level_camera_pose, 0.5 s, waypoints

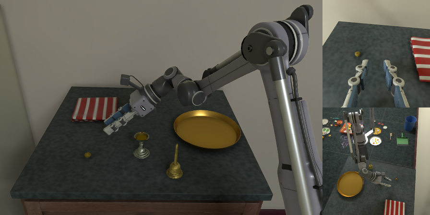R -132 465 673, -77 63 -12, -14 1 99, 31. Camera 531, 2 51 86, 100 -4 0
R467616418423563488486501599031

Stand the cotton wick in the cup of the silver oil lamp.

R458618398431564534544500590031
